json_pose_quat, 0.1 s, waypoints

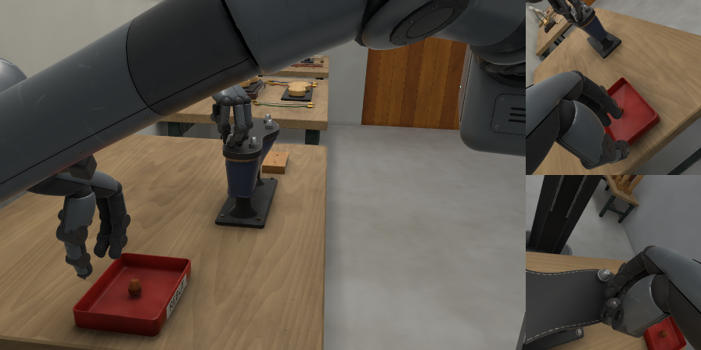R 525 41 175, 0 1 -100, -89 46 1, 10, tips 17 34 123, 25 61 123, 6 61 125, -13 41 58. L 511 451 136, 0 0 -100, -9 100 0, 30, tips 17 -24 123, 26 -70 125, 6 -70 125, -13 -40 67. Base. Camera 164 837 416, 33 -88 -34, -93 -36 2
{"right": {"position": [0.525, 0.041, 0.175], "rotation": [0.001, -0.522, 0.853, 0.006], "gripper": 0.010, "thumb": [0.017, 0.034, 0.123], "index": [0.025, 0.061, 0.123], "middle": [0.006, 0.061, 0.125], "ring": [-0.013, 0.041, 0.058]}, "left": {"position": [0.511, 0.451, 0.136], "rotation": [0.002, 0.045, -0.999, 0.000], "gripper": 0.030, "thumb": [0.017, -0.024, 0.123], "index": [0.026, -0.070, 0.125], "middle": [0.006, -0.070, 0.125], "ring": [-0.013, -0.040, 0.067]}, "base": [0.000, 0.000, 0.000]}

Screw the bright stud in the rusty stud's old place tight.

{"right": {"position": [0.524, 0.042, 0.175], "rotation": [-0.002, -0.117, 0.993, 0.005], "gripper": 0.000, "thumb": [0.018, 0.048, 0.118], "index": [0.025, 0.058, 0.123], "middle": [0.006, 0.050, 0.121], "ring": [-0.013, 0.041, 0.057]}, "left": {"position": [0.512, 0.451, 0.136], "rotation": [0.002, 0.045, -0.999, -0.002], "thumb": [0.017, -0.023, 0.124]}, "base": [0.000, 0.000, 0.001]}
